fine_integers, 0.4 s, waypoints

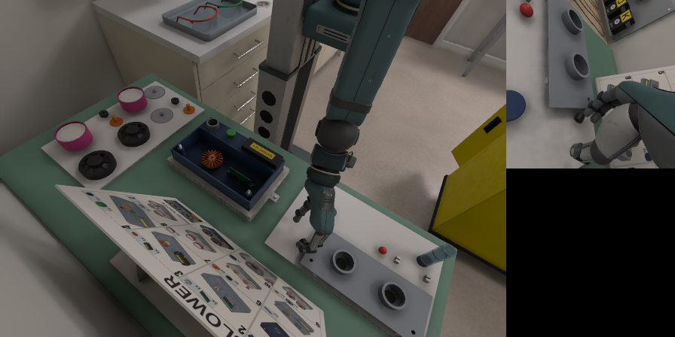R 244 -544 36, -24 -21 -95, 67 -74 0, 45, tips 15 17 124, 24 77 126, 7 77 125. Base. Camera 244 -793 563, -29 50 -81, 82 57 6
24444,-54427,3575,27933,10711,-4566,4513,1493,1683,12439,2413,7702,12585,665,7689,12529,0,0,0

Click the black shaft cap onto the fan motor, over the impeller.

23923,-53956,3586,27990,10590,-4577,4524,1499,1649,12392,2411,7712,12586,659,7684,12503,-2,0,-3
